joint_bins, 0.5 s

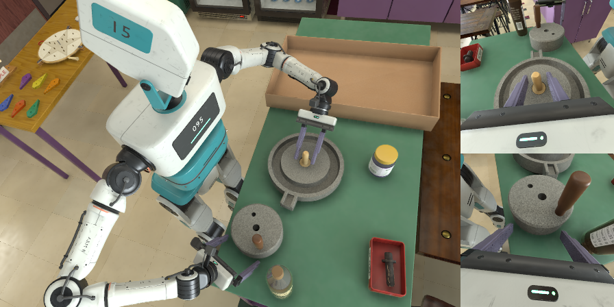R joints 40 79 -67 120 -74 43 -61, 351 -195 30, 10 66 -74, 99 -15 0, 128. L joints 6 57 -10 110 -74 72 -66, 395 194 90, 10 -81 -58, -99 -12 0, 50. Torso joints 398. Base. Camera 621 -327 1083, -41 35 -84, 83 54 -18

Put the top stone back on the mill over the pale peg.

128 128 128 128 128 128 128 255 166 129 110 147 121 141 164 178 128 128 128 128
